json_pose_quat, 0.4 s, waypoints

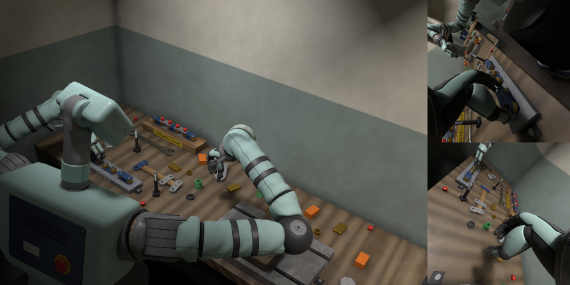R 472 -185 126, 0 0 -100, 58 81 0, 26, tips 13 20 104, 17 59 105, 4 58 105. L 447 279 47, 16 -3 -99, 17 99 0, 56, tips 13 -5 104, 18 -75 105, 3 -73 105. Base. Camera -497 -643 942, 75 37 -55, 46 -89 4
{"right": {"position": [0.472, -0.185, 0.126], "rotation": [0.001, 0.305, 0.952, 0.000], "gripper": 0.026, "thumb": [0.013, 0.020, 0.104], "index": [0.017, 0.059, 0.105], "middle": [0.004, 0.058, 0.105]}, "left": {"position": [0.447, 0.279, 0.047], "rotation": [0.082, 0.085, 0.993, -0.008], "gripper": 0.056, "thumb": [0.013, -0.005, 0.104], "index": [0.018, -0.075, 0.105], "middle": [0.003, -0.073, 0.105]}, "base": [0.000, 0.000, 0.000]}

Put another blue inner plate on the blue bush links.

{"right": {"rotation": [0.001, 0.305, 0.952, 0.001], "thumb": [0.012, 0.020, 0.104]}, "left": {"position": [0.448, 0.279, 0.043], "rotation": [0.087, 0.087, 0.992, -0.011], "gripper": 0.042, "thumb": [0.013, -0.013, 0.104], "index": [0.018, -0.068, 0.105], "middle": [0.003, -0.071, 0.104]}}
